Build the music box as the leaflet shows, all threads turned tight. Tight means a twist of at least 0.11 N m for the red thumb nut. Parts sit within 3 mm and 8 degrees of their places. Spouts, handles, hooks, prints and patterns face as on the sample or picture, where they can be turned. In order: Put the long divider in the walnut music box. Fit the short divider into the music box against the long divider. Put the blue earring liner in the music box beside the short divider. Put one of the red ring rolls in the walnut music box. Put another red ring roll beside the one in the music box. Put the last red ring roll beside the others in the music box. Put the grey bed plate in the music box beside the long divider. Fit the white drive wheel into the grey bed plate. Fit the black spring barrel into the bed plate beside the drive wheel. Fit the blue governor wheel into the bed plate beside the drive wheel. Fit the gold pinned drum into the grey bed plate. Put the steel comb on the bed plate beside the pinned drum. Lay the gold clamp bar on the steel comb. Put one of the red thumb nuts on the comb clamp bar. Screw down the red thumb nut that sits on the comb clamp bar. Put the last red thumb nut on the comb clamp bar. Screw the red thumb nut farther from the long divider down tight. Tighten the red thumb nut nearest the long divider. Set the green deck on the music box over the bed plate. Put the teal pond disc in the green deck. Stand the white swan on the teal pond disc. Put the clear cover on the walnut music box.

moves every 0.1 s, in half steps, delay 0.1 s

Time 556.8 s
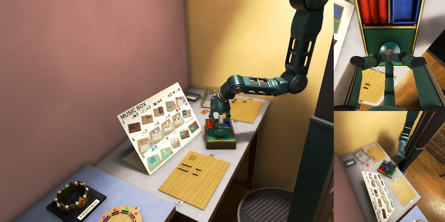C529 R549660490500600500580500440020t500481652i515509652m485509652e628612489

R500484500m498501500
hold
hold
Rt500501500m501499500
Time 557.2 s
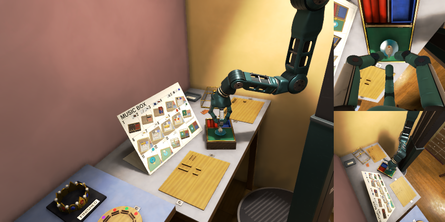C529 R549657490500600500580500440026t500479653i518510653m481511653e627612489

R501498502t500498500i502501500m498501500
R503490512500502500500t500496500i504502500m497502500
R505482526500504500500
R505476552500510500500
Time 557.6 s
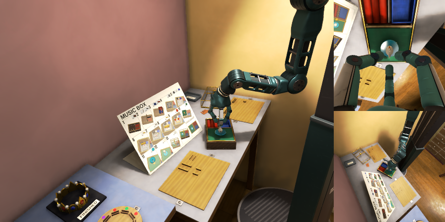C529 R550656492500600500580500439030t500476653i520512653m480512653e628612489

R508474576500514500500
R509474596500518500500
R513480608500520500500
R513490613500520500500
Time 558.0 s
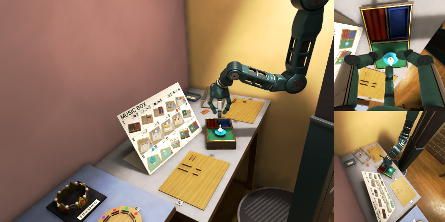C529 R551650508500600500573500431034t500475653i522513653m479512653e626612490

R514498615502520499500
R512500616502522499500
R511500614503522501500
R511500614503522501500
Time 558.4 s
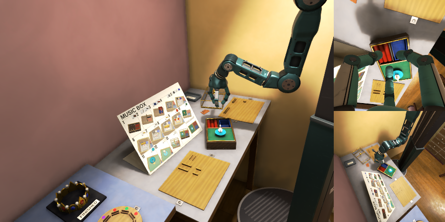C529 R554650533500600499561499421034t500475653i522513653m479512653e621611493

R513500613502520499500
R513500613500520500500
R513500613502522499500
R513500613503522501500
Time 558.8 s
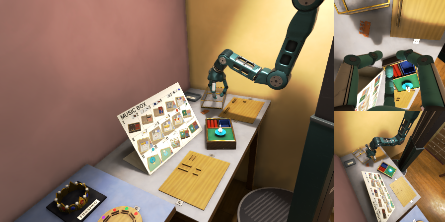C529 R557650556500600499548499413034t500475653i522513653m479512653e614609503

R511500614503520501500
R513502613502520499500
R513504613502522499500
R512516611501522502500
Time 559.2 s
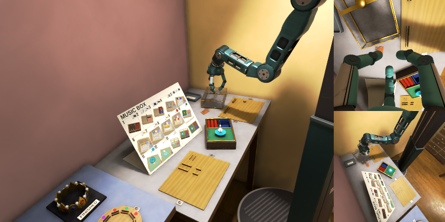C529 R559650580500600499534499406034t500475653i522513653m479512653e607604517

R512530604501520502500
R511540588502516499500
R507542567502512499500
R503534541503508501500
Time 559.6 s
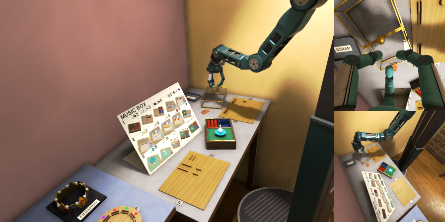C529 R562657601501600499522499402034t500475653i522513653m479512653e602596531

R501524521
R500512507503502501500
hold
hold
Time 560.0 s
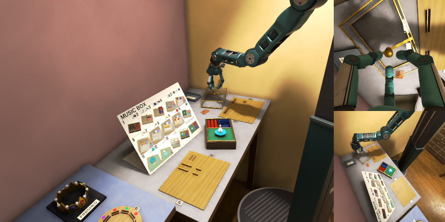C529 R562661605500600500518500402034t500475653i522513653m479512653e601594533

hold
R500500500
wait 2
R499500503
hold
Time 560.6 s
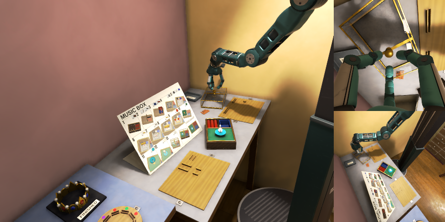C529 R562661605500600500519500402034t500475653i522513653m479512653e601594533

hold
hold
R499512498
R499524498
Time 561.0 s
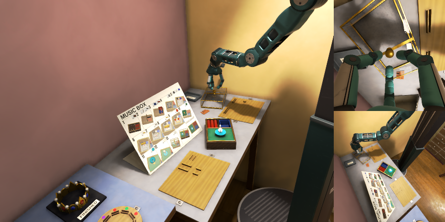C529 R562662606500600500518500402034t500475653i522513653m479512653e601593534

R499536498
R498542501
R498536501
R500522500
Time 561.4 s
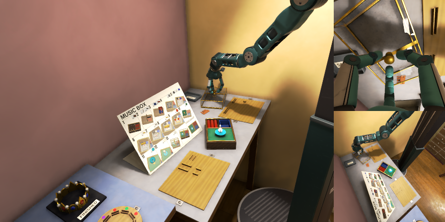C529 R562669606500600500519500402034t500475653i522513653m479512653e599591536

R502510499500500500500
hold
hold
Rt500503500i498499500m502499500
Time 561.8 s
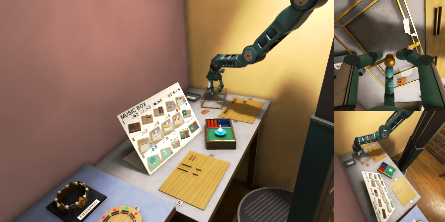C529 R562670606500600500519500402033t500475653i522512652m479512652e599591536

Rt500509500i493496500m507496500
Rt500508500i494497500m506497500
Rt500506497i492495496m508495496
Rt500511494i484491492m515491492
Rt500515492i481489489m518489489
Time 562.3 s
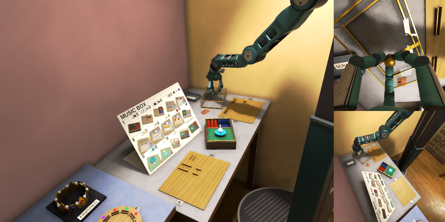C529 R562670606500600500519500402018t500482652i516509652m486508651e599591536

Rt500512496i485491493m513492494
R500496500t500512495i484491492m514492492
R500490500t500513494i483490491m515491491
R500478500
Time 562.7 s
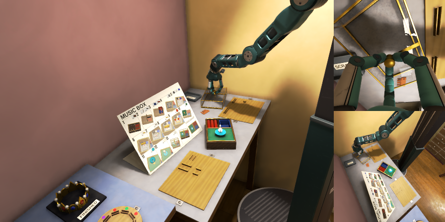C529 R562670605500600500518500402016t500484651i515508652m487507651e600591536

R498464501
R500456500
R500452500
R500460500
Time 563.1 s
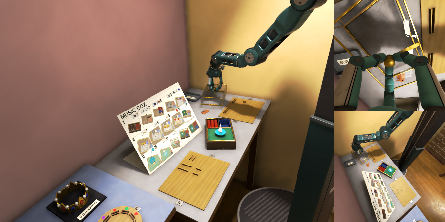C529 R562662606500600500518500402015t500484651i515508652m487507651e601593534

R500472500
R500486500
hold
hold
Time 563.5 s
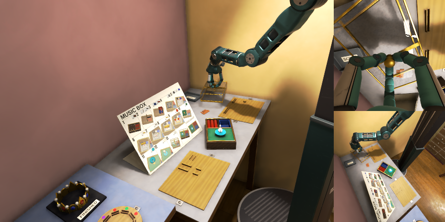C529 R562659606500600500519500402015t500484651i514508652m487507651e601594533

R500488488
R496478472500498500500
R494464449500496500500
R493452431500496500500
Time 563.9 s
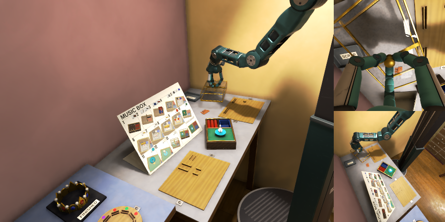C529 R561655600500600500520500402015t500484651i514508652m487507651e602597529

R490444414500496500500
R489444405500494500500i484489490m515490491
R489452398499494498500i484489490m515490491
R488462393499494498500i484489490m515490491
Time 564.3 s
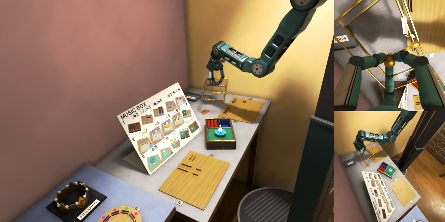C529 R559644581500600501523501403015t500484651i514508652m487507651e606604516

R488476389500492500500i484489490m515490491
R487486387500492500500i484489490m515490491
R488494384497494499500i484489490m515490490
R487496387497494499500i484489490m515490490
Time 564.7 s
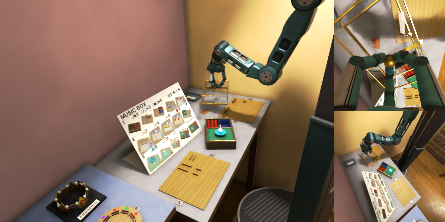C529 R556641558500600501528501404015t500484651i514508652m487507651e610608504

R487500387499492498500i484489490m515490490
R487500387499492498500i484489490m515490490
R486502385500492500500i484489490m515489491
R487504387498494501500i484489490m515489491
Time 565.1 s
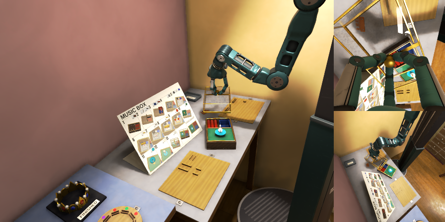C529 R554641534500600501534501406015t500484651i514508651m487507651e615610495

R487508387497494499500i484489490m514489490
R487510392499494498500i484488490m515489490
R488512400500494500500t500512494i484488490m515489490
R490510414498494501500i484488490m514489490
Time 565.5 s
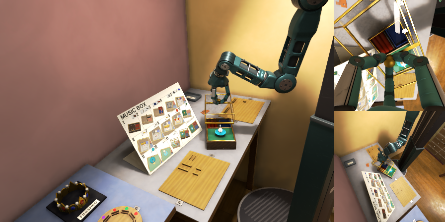C529 R551643511501600502538501407015t500484651i514508652m487507651e618611490

R493508438i484488490m514489490
R496504464499498498500i485488490m514489490
R497500485i485488490m514489490
R500498496i485488490m514489490
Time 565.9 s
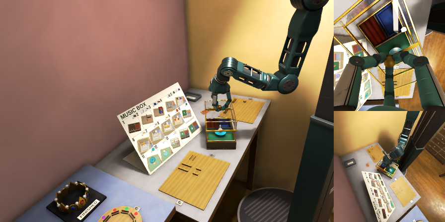C529 R550644502501600501540501408015t500484651i514508651m487507651e618611488

Ri485488490m514489490
Ri485488490m514489490
Ri485488490m514489490
R500504500i485488490m514489490
R502510499501498502500i485488490m514489490
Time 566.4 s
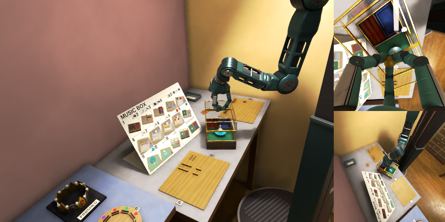C529 R550645502501600501540501408015t500484651i514508651m487507651e618611488

R504524500i485488490m514489490
R506534498501498502500i485487490m514488490
R507538496503500505500i485487490m514488490
R506532494504500507500i485487490m514488490
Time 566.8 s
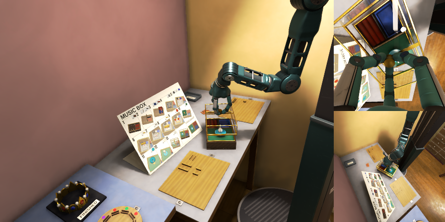C529 R551652502499600502541502409015t500484651i514508651m487507651e622612489

R506522494504500507500i485487490m514488490
R504512495503500505500i485487490m514488490
R503504498i485487490m514488490
Ri485487490m514488490
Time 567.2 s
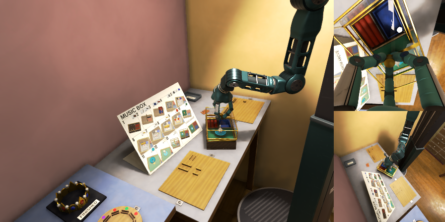C529 R552655501496600505540506409015t500484651i514508651m487507651e626612489

Ri485487490m514488490
Ri485487490m514488490
Ri485487490m514488490
R502502499i486487490m514488490
R500506500502502499500i486487490m514488490
R500506500i486487490m514488490
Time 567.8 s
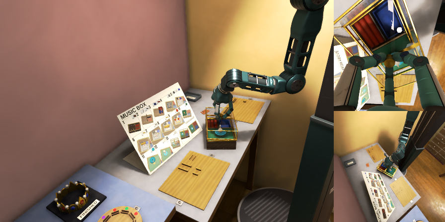C529 R552656501496600505540506408015t500484651i514508651m487507651e626612489

R498502501i486487490m514488490
R498500504i486487490m514488490
R496500505i486487490m514488490
Ri486487490m514488490
